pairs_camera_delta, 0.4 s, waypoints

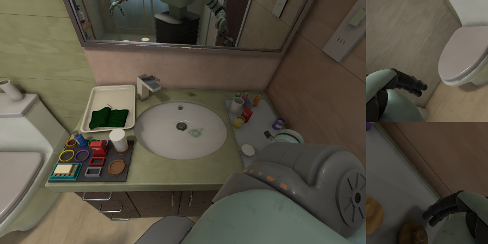R 404 171 648, -7 66 75, 99 -4 13, 54, tips 12 6 104, 18 73 106, 3 73 105. L -517 335 278, -7 66 75, 97 23 -11, 81, tips 13 10 103, 18 -89 104, 3 -90 105. Base. Head -46 45. Camera 601, 7 -66 -75

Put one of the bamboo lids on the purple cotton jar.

R: position x=-1 y=+7 z=+8 rotation rx=+0.1 ry=+0.0 rz=+0.0 grip=-17 thumb thumb_x=+0 thumb_y=+8 thumb_z=+0 index index_x=+0 index_y=-9 index_z=+0 middle middle_x=+0 middle_y=-10 middle_z=+0 | L: position x=+0 y=+0 z=+0 rotation rx=-0.1 ry=+0.0 rz=+0.0 | base forward=+0 left=+0 turn_left=+0.0
